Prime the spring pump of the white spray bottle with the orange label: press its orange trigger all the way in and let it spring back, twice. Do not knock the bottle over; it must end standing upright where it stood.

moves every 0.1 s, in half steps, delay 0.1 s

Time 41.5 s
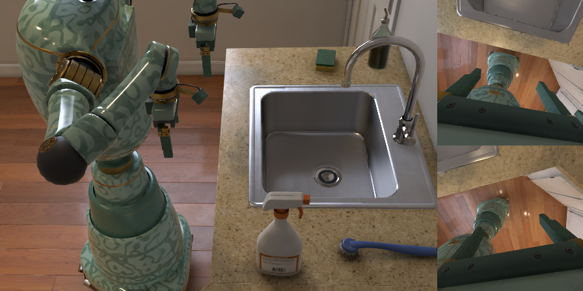C544 R460710482501600500495500400110e416669425 L481704548501600500494501400110e479645621

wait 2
Re506510500
Re510522497
hold
R497498499e506514500 L498498501
Re508518500
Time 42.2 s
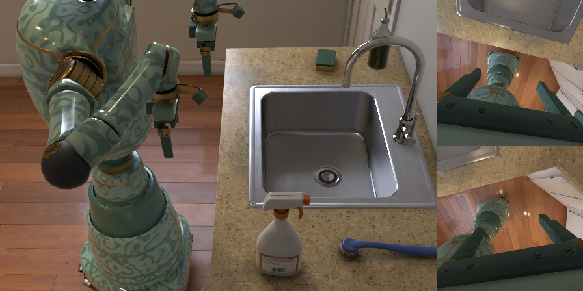C544 R460710482500600500495500400110e417672424 L481705548501600501494501400110e479645621

hold
R500500500e511514501
Re513520500
R500500500498502501500
R517496493494504495500e515506502
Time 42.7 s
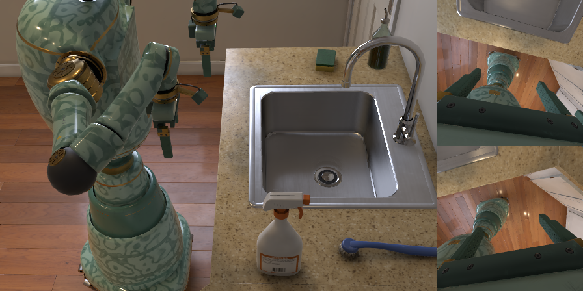C544 R460710482500600500496500400110e420677424 L481704548501600500494501400110e479645621

R536490482490506488500e520504504
R559484473484510482500
R577480465480512477500
R585476463477512474500
R587470464477514472500
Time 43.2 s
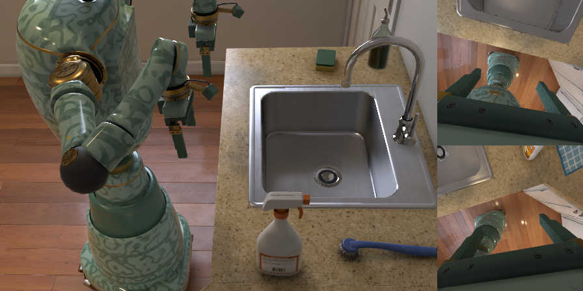C544 R472707476512599489487490401110e426677426 L481704548501600501494501400110e479645621

R588466466478514471500
R589464468478514471500
R587462471478514469500
R585460476480514469500
R583460478482514468500
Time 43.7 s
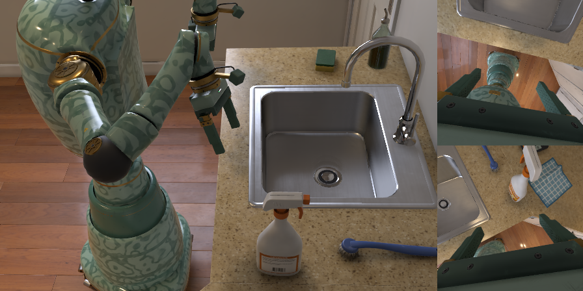C544 R496698467534588467470477408110e437674430 L481704548501600501494501400110e479645621

R581460479482516468500
R578460482484516467500
R577460484484516467500
R573460486485516467500
R569464487488516468500e543520531
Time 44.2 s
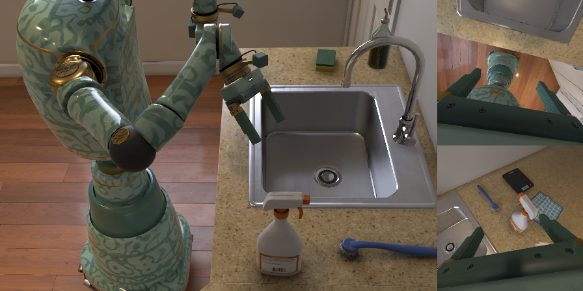C544 R519687462550569448449475418110e448674437 L481704548501600501494501400110e479645621

R563470489488518468500
R559474488488520468500
R553478488489522470500
R546486488490522469500
R540496486491524471500
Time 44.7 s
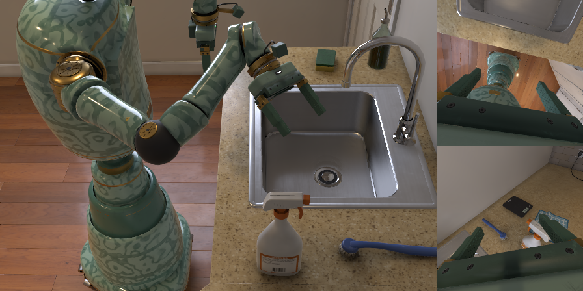C544 R536680459555549432429485432110e459678445 L481704548501600501494501400110e479645621

R533504484492526473500
R526514483490528476500
R518522484491528478500
R509532482492530480500
R501544483491532484500
